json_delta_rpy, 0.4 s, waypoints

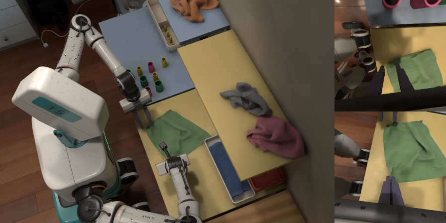R 348 -54 21, 0 41 -91, 100 0 0, 2. L 310 157 38, 8 -37 -93, 99 11 4, 34. Base. Camera 267 -600 1515, 9 46 -88, 93 -35 -9

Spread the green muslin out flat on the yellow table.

{"right": {"position": {"x": -0.1, "y": 0.3, "z": -0.1}, "grip": 0.04}, "left": {"position": {"x": 1.2, "y": -5.0, "z": -3.7}, "rotation": {"roll": 0.1, "pitch": -1.5, "yaw": 0.0}, "grip": 0.31}, "base": {"forward": 0.2, "left": 0.0, "turn_left": 0.0}}
